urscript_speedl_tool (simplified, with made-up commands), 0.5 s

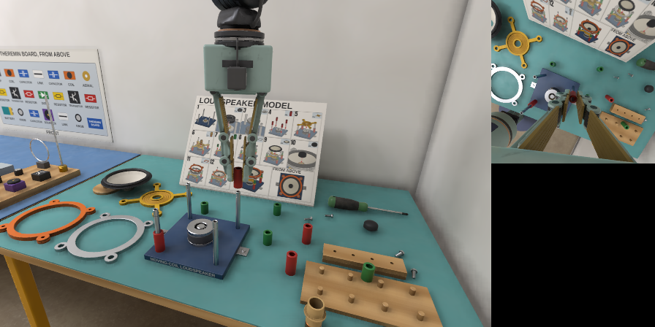R -12 214 526, 0 100 0, 100 0 -5, 18. Camera 375, 1 36 93, 100 -2 0

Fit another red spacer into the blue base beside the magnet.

speedl(in_tool([-0.001, -0.001, 0.071, 0.00, 0.00, 0.00]), a=5)
rq_move(237)
